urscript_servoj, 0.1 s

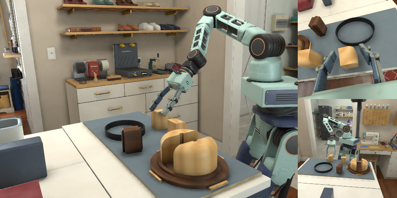R joints 62 64 68 142 28 -31 86, 494 114 973, 60 43 -67, 59 -81 1, 76. Torso joints 432. Camera 474 1128 1259, 6 -97 -23, -100 -5 -4
servoj([1.0873, 1.1086, 1.1876, 2.4707, 0.4912, -0.5399, 1.5081])
rq_move(114)
set_torso([0.432])

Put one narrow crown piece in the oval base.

servoj([1.0814, 1.1374, 1.1675, 2.4662, 0.4668, -0.5552, 1.5033])
